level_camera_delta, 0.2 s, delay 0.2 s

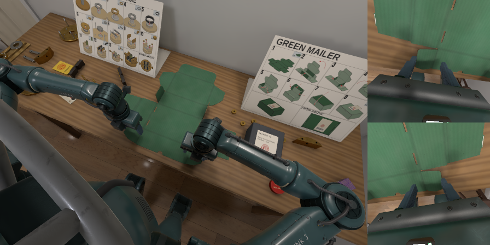R 57 599 162, -7 100 3, 93 8 -37, 61. L -180 600 258, 7 100 -3, 93 -8 -37, 61. Base. Camera 648, 3 90 43, 100 -3 0

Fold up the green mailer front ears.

R516506494501500502499 L481505508500500499499 B500500500
